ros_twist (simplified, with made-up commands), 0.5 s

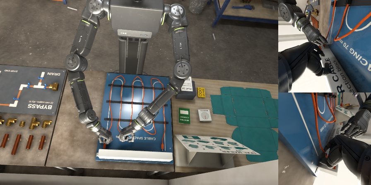R 691 -120 42, 66 0 -75, 0 100 0, 0, tips 15 30 90, 16 44 92, 5 38 53, -8 36 48, -18 35 43. L 685 -6 86, 71 0 -70, 0 100 0, 13, tips 14 -21 91, 15 -57 91, 5 -37 62, -8 -34 55, -18 -33 50. Base. Camera 915 -16 1137, -46 6 -89, -4 100 9

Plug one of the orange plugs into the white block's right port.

right_twist: {linear: {x: -0.013, y: -0.001, z: -0.002}, angular: {x: 0.01, y: 0.05, z: 0.02}}
right_gripper: {position: 0.001}
right_thumb: {thumb_x: 0.000, thumb_y: 0.002, thumb_z: -0.002}
right_index: {index_x: 0.000, index_y: -0.002, index_z: -0.002}
right_middle: {middle_x: 0.000, middle_y: 0.000, middle_z: 0.000}
right_ring: {ring_x: 0.000, ring_y: 0.000, ring_z: 0.000}
right_little: {little_x: 0.000, little_y: 0.000, little_z: -0.002}
left_twist: {linear: {x: 0.002, y: 0.000, z: -0.001}, angular: {x: 0.00, y: 0.00, z: 0.00}}
left_gripper: {position: 0.013}
left_thumb: {thumb_x: 0.000, thumb_y: 0.000, thumb_z: 0.000}
left_index: {index_x: 0.000, index_y: 0.000, index_z: 0.000}
left_middle: {middle_x: 0.000, middle_y: 0.000, middle_z: 0.000}
left_ring: {ring_x: 0.000, ring_y: 0.000, ring_z: 0.000}
left_little: {little_x: 0.000, little_y: 0.000, little_z: 0.000}
cmd_vel: {linear: {x: 0.000, y: 0.000}, angular: {z: 0.000}}
